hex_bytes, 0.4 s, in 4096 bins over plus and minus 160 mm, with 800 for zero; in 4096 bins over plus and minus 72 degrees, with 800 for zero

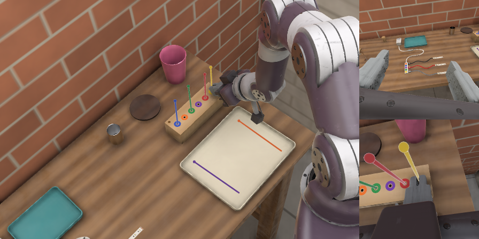R 14 1024 771, -53 69 50, 69 0 73, 2. L -62 797 88, -64 29 71, 77 27 59, 94. Camera 1098, -7 83 55, 100 8 0

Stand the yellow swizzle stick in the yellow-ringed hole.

8007FB8048017F5801D8C800800800800800800000
